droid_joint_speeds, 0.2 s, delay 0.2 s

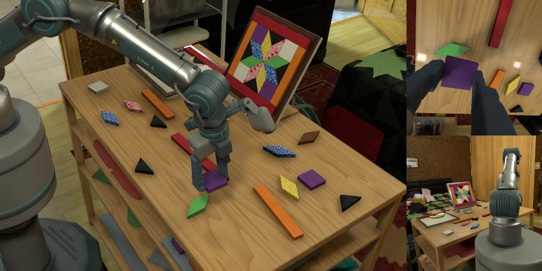R joints 72 49 66 11 59 29, 286 -672 113, 18 -5 -98, 94 -28 19, 54. Torso joints 79. Base. Camera -348 -1160 840, 60 52 -61, 66 -75 2

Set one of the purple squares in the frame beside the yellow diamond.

[-0.39, -0.29, 0.55, 0.02, -0.35, 0.29, 0.44, 0.000, 0.000, 0.000, 0.00]
